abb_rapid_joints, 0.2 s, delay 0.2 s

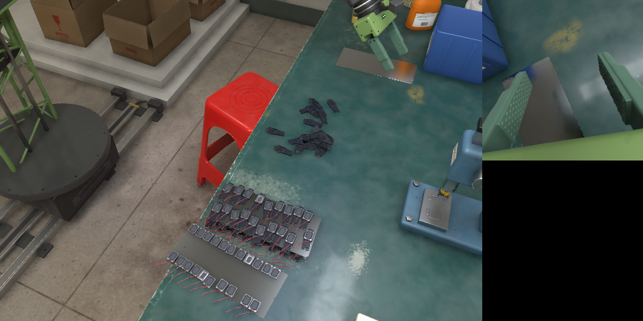R joints -8 66 73 -89 21 -67, 1190 74 72, 65 -27 -71, -39 -92 -1, 76. Torso joints 694. Base. Camera 1021 -875 695, -16 63 -76, 97 25 0
MoveAbsJ [-8.1,65.9,73.5,-89.1,20.9,-67.2], vmax, fine, tool0;
g_MoveTo 75.8;
Set_torso [694.0];
Set_base [0.0,0.0,0.0];

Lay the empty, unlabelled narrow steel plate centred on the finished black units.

MoveAbsJ [-10.0,65.3,76.1,-97.8,13.4,-66.7], vmax, fine, tool0;
